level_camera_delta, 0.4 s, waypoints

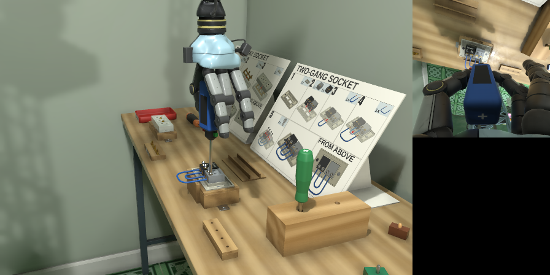R 11 249 809, 0 100 -1, 51 -1 -86, 35, tips 0 -30 175, 30 94 176, 0 28 177, -30 95 176. Camera 459, 0 35 94, 100 0 0

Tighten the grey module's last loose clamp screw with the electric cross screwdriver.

R499493500500496501485t500525491i500500500m500460482r500500500
